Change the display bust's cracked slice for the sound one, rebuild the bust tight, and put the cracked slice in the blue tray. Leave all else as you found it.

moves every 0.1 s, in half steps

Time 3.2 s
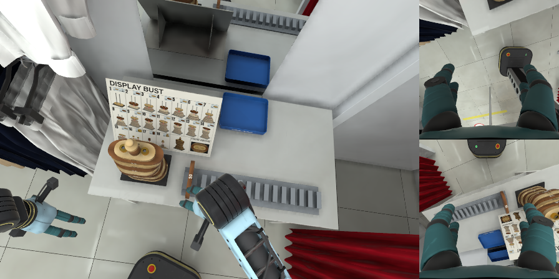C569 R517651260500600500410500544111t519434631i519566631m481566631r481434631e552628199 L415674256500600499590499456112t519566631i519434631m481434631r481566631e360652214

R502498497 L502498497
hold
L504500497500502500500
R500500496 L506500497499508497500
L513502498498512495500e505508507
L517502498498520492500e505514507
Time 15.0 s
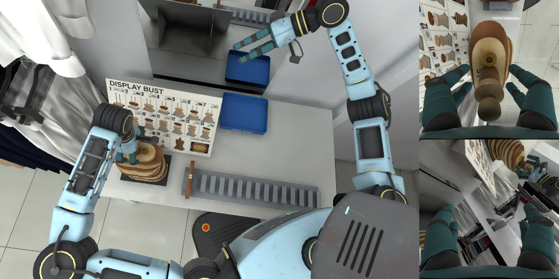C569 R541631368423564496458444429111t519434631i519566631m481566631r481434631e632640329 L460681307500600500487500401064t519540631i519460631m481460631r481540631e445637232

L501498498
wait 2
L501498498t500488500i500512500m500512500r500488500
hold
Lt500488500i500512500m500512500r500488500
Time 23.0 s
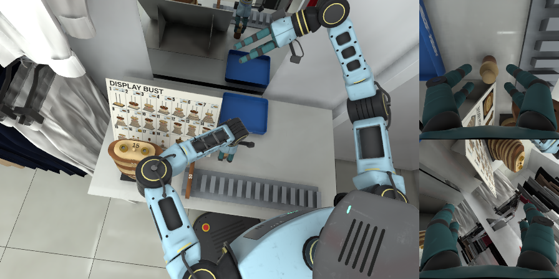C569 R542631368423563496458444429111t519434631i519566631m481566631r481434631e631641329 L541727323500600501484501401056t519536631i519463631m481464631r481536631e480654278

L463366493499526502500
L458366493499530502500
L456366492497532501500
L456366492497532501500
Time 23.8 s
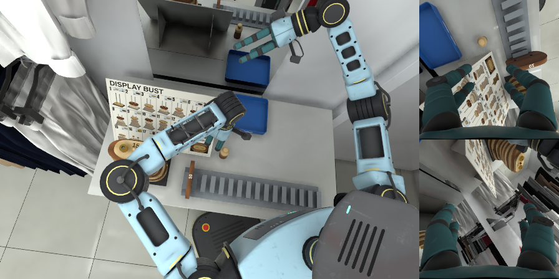C569 R542631368423563496458444429111t519434631i519566631m481566631r481434631e631640329 L527685321500600501450501413056t519536631i519463631m481464631r481536631e468634272

L401416484499574502500
L384444482499586502500
L376468479499594502500
L370486478498598503500
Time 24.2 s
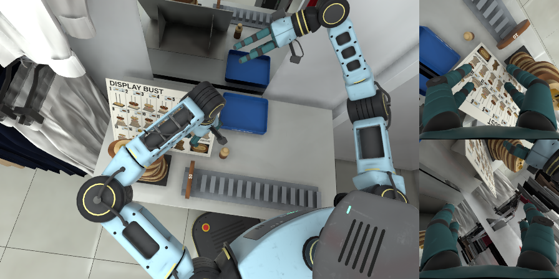C569 R542631368423563496458444429111t519434631i519566631m481566631r481434631e631640329 L510674319501600501418501443056t519536631i519463631m481464631r481536631e459632262

L370494478498600503500
L370498478498600503500e457510433
L370498478499600502500e462510433
L368500479499600502500e466506433
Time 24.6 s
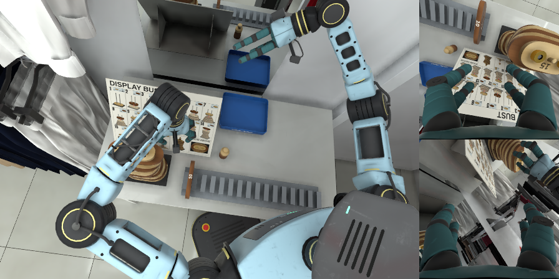C569 R542631368423564496458444429111t519434631i519566631m481566631r481434631e631640329 L490673316501600501400501494056t519536631i519463631m481464631r481536631e452634251

L368500479499600502500
L368500479498600503500
L370500478498598503500
L372502479498598503500
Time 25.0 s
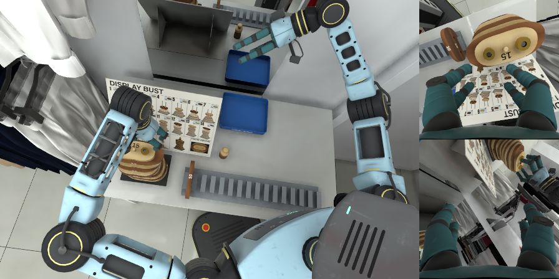C569 R541631368423564496458444429111t519434631i519566631m481566631r481434631e632640329 L469673313501600500412501548056t519536631i519463631m481464631r481536631e447635241

L393508482501582503500
L432516487501554503500
L468518491
hold
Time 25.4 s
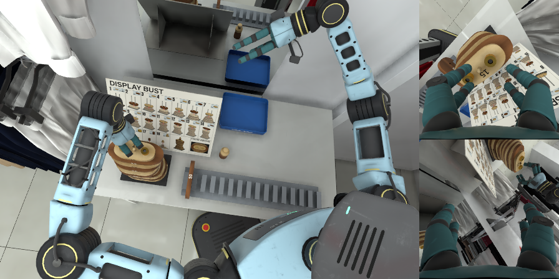C569 R541631368423564496458444429111t519434631i519566631m481566631r481434631e632640329 L455675311501600500435500576056t519536631i519463631m481464631r481536631e446636236

hold
hold
hold
L501514498t500494500i500506500m500506500r500494500
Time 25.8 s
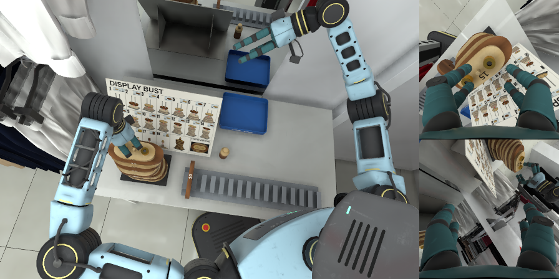C569 R541631368423564496458444429111t519434631i519566631m481566631r481434631e632640329 L455676311500600500435500576056t519536631i519463631m481464631r481536631e446637236

L500526500500498500500t500498500i500504500m500503500r500496500
L500538500t500490499i500516498m500515498r500484498
L501540498t500495500i500505500m500505500r500495500
L501530498t500495500i500504500m500504500r500495500
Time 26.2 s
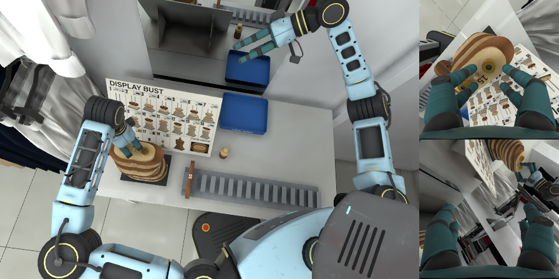C569 R541631368423564496458444429111t519434631i519566631m481566631r481434631e632640329 L455681311500600500435500576038t519528631i519474630m481474630r481526630e446638236

Lt500496500i500505500m500505500r500494500
Lt500487497i500520495m500520495r500480495
Lt500496499i500506499m500506499r500494499
Lt500489497i500515495m500516495r500485495
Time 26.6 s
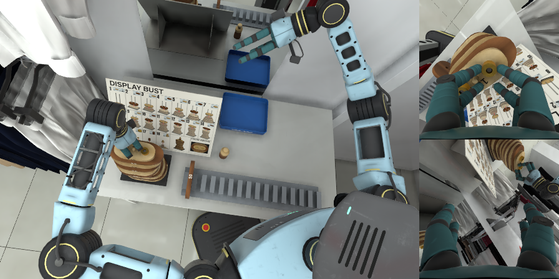C569 R542631368423564496458444428111t519434631i519566631m481566631r481434631e632640329 L455683311500600500435500576022t519520629i519482629m481484628r481515628e446639235

Lt500506502i500492502m500491503r500510503
Lt500507503i500491503
Lt500509502i500490502m500488503
Lt500507501i500492502
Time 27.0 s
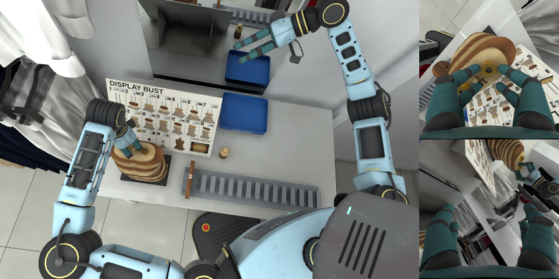C569 R542631368423564496458444429111t519434631i519566631m481566631r481434631e631640329 L455683311500600500435500576032t519524631i519476631m481478631r481522631e446639236

Lt500490500i500510500m500504500r500495500
Lm500510500r500491500
L501502498500492500500t500488500i500512500r500494500
L500504500500478500500t500499500i500506500m500504501r500495500
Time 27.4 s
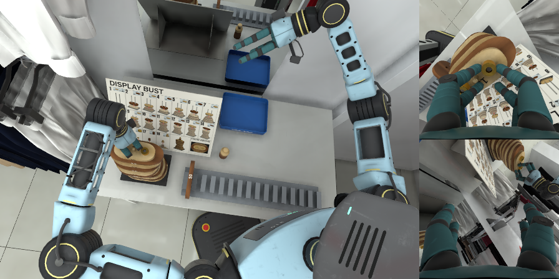C569 R542631368423564496458444428111t519434631i519566631m481566631r481434631e632640329 L455682311500600500434500575021t519518632i519481632m481484631r481517631e446639236

L498504503501454498500t500496499i500503499m500501500r500498500
L494504506501430498500t500485493i500521491m500516492r500481492e503496506
L489504508501406498500t500474487i500535480m500531481r500468481e502496508
L484504505500382500500t500470483i500541473m500535475r500464475e502498505
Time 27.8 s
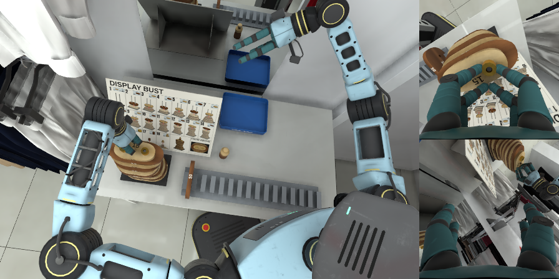C569 R541631368423564496458444429111t519434631i519566631m481566631r481434631e631640329 L454683312500600500414500550017t518516631i519483631m481494627r481505627e446638236

L480502503500364500500m500527481r500473480e502500505
L478502499502352501500t501470483i500542471m500529479r500472478
L478502495502348501500i500543470m500529478r500471477
L479502488502346501500t501469482i500543469m500530477r500470476
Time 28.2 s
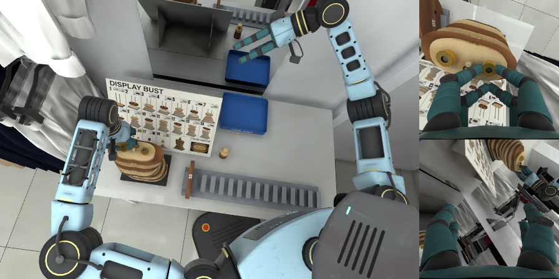C569 R541631368423564496458444428111t519434631i519566631m481566631r481434631e631640329 L450683313500600500403500477016t518516630i519483631m481495626r481505627e446639236

L481502485500346500500e498500487
L486502481500346500500m500529478r500470477e497494485
L489502478500348500500t501470483
L493502476500348500500
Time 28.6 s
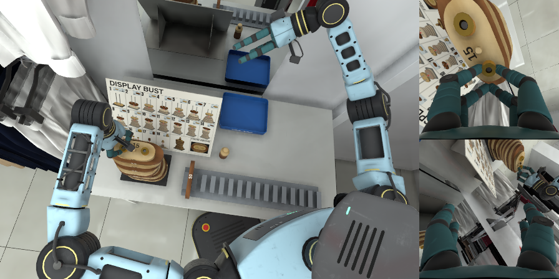C569 R541631368423564496458444429111t519434631i519566631m481566631r481434631e631640329 L447683310501600500453501412016t518515630i519483631m481495626r481504627e445638234

L498502474500348500500
L503500474499348502500
L509500475499348502500
L513502477500348500500
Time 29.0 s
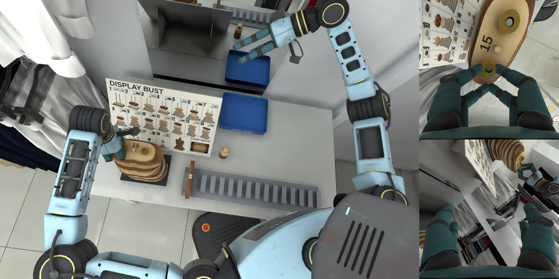C569 R541631368423564496458444428111t519434631i519566631m481566631r481434631e631640329 L447683306500600500534500406016t519515630i519483631m481495626r481504627e444639230

L518502480500348500500e499498486
L520500484500348500500e499498490
L523500488500348500500e499496493
L525500491500348500500e500498500
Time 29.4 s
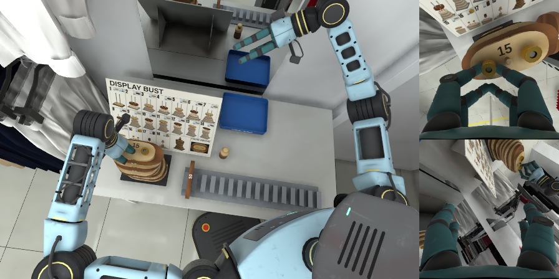C569 R541631368423564496458444428111t519434631i519566631m481566631r481434631e631640329 L449683304500600500593500462016t519515630i519483631m481495626r481504627e444639228

L527500497500348500500e501496503
L526500503500348500500
L520500504501374498500
L514500503501418498500
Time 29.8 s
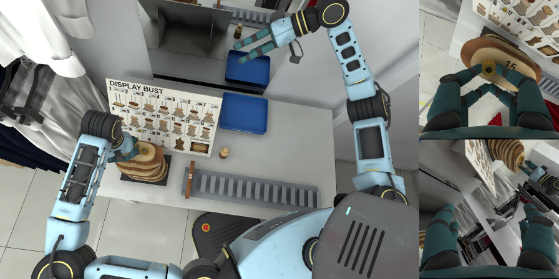C569 R542631368423564496458444429111t519434631i519566631m481566631r481434631e631640329 L453683304500600500591500542016t519515630i519483631m481495626r481504627e444638228

hold
L503502499500486500500
hold
hold
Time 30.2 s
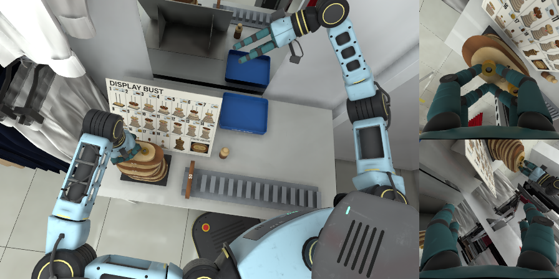C569 R542631368423564496458444429111t519434631i519566631m481566631r481434631e631640329 L454683304500600500582500557016t519515630i519483631m481495626r481504627e444638228

hold
L501500498500502500500t499477489i500535480m500523485r500477484
L499502497500504500500t500492497i500513495m500508496r500491496
L497502496500516500500t500501500i500499500m500499500r500501500
L497502494500532500500t500503500i500497500m500497500r500503500
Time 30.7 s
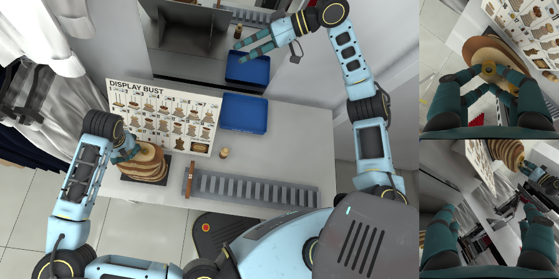C569 R542631368423564496458444429111t519434631i519566631m481566631r481434631e631640329 L454683304500600500584500554020t519517631i519482631m481493627r481506628e444638228

L490500492498572499500t500504500i500495500m500496500r500505500
L483500493498612499500t500507500i500493500m500489502r500512502
L478500495498644499500t500508500i500492500m500487503r500514503
L476500498500656500500t500508500i500493500m500488503r500512503e501500503
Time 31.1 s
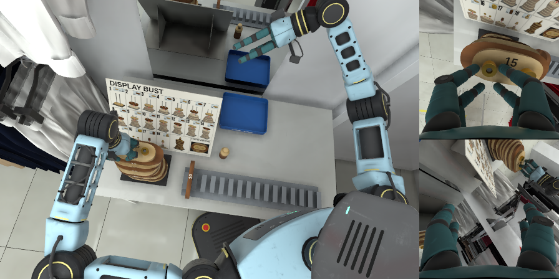C569 R541631368423564496458444429111t519434631i519566631m481566631r481434631e631640329 L451683304500600500600500497031t520522630i519475631m481483629r481518630e444639228

L477500503499660502500t499506501i500496500m500492502r500508502e502494505
L483500506499662502500t499508501i500501500
L486498513499664502500t499508502i500503500m500497501
L489500519500662500500t500501501i500500501r500502500
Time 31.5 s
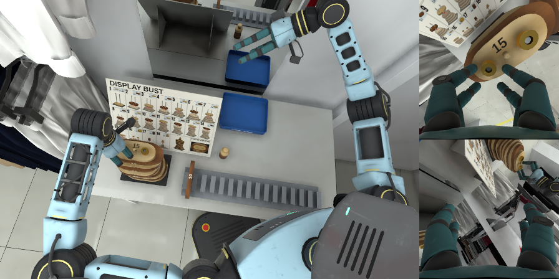C569 R542631368423564496458444428111t519434631i519566631m481566631r481434631e631641329 L448683305500600500560500420040t518529631i519474631m481477631r481523631e444638229

L492500523500662500500t500493499i500509498m500509498r500491498
L495502525500662500500t500491498i500510497m500511497r500489497
L501500523501662503500t500491498i500511497m500511497r500489497e506498531
L508500523501662503500t500492498i500510497m500507497r500493497e506492526
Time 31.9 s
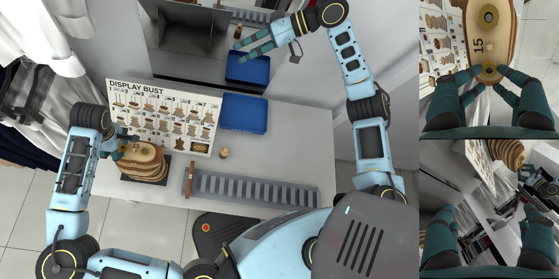C569 R541631368423564496458444429111t519434631i519566631m481566631r481434631e631640329 L447683309500600500475500403022t519520629i519482629m481487628r481513628e445639233

L514498519502662501500t500504501i500494502m500490502r500510502
L521498516500662500500t500506502i500492502
L523498513500662500500t500506502i500491502m500489503
L525500509499660502500t500504502i500493502
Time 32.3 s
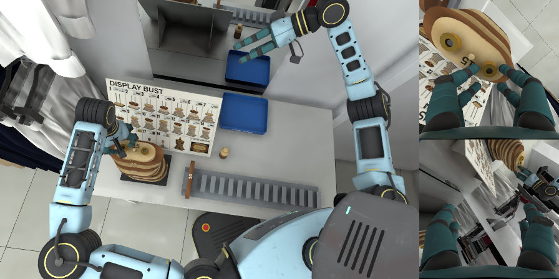C569 R542631368423564496458444428111t519434631i519566631m481566631r481434631e631640329 L449683312500600500408500460033t519524631i519475631m481477630r481523630e446638236

L525500505499660502500i500499501m500498501r500502501
L526502498500662500500i500501500e502498508
L527502488500662500500i500501500
L527502481500654500500
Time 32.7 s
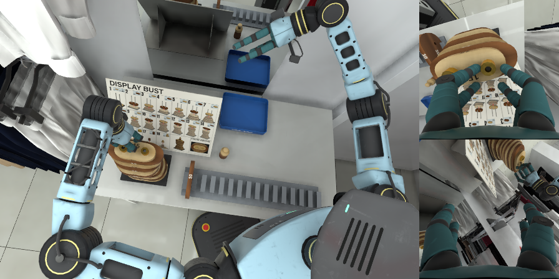C569 R541631368423564496458444429111t519434631i519566631m481566631r481434631e631640329 L453682312500600500411500546033t519526632i519477631m481476631r481524631e446638237

L518502485500612500500t500499500i500497501
L511502492500564500500i500499500
hold
L503502499t499499499
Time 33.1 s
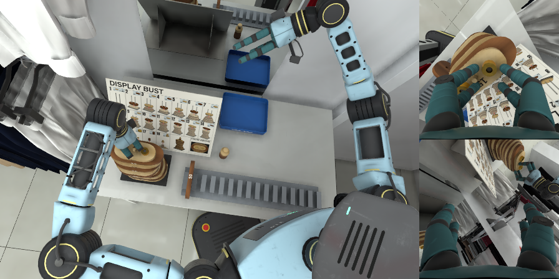C569 R541631368423564496458444429111t519434631i519566631m481566631r481434631e631640329 L455683311500600500435500576033t519525632i519476631m481476631r481524631e446639236

hold
hold
hold
Lt501495500i500505500m500505500r500495500
hold
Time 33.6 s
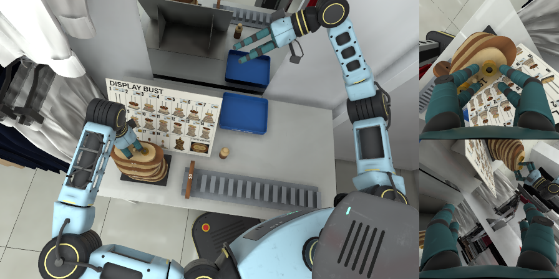C569 R542631368423564496458444429111t519434631i519566631m481566631r481434631e631640329 L455683311500600500435500576031t518524631i519476631m481477631r481523631e446639235

Lr500495500
Lt500495500i500505500m500505500r500495500
Lt499500500i500505500m500505500r500495500
Lt500501500i500505500
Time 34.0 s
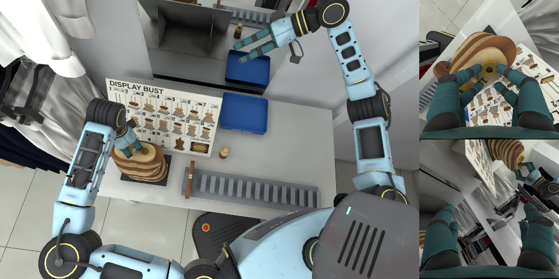C569 R542631368423564496458444429111t519434631i519566631m481566631r481434631e631640329 L455683311500600500435500576022t519519631i519481631m481482631r481517631e446639236

L497502501500474500500t500493498i500510497m500508497r500490497
L490500506500430500500t500485494i500520491m500518491r500481491
L483500509500386500500t500480492i500528486m500525487r500475486e503498511
L480498507502362501500m500519490r500482489e502496508
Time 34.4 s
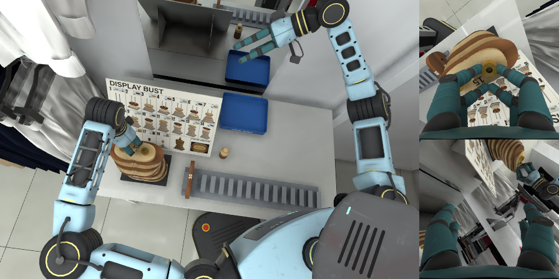C569 R542631368423564496458444429111t519434631i519566631m481566631r481434631e631640329 L454683312500600499416501555019t518517630i519483631m481494627r481505627e446639237

L477498503502352501500t500481493i500528486m500516492r500485492e502494505
L476498498502350501500e500498500
L476498494502348501500e499500497
L479498488502348501500e498498495
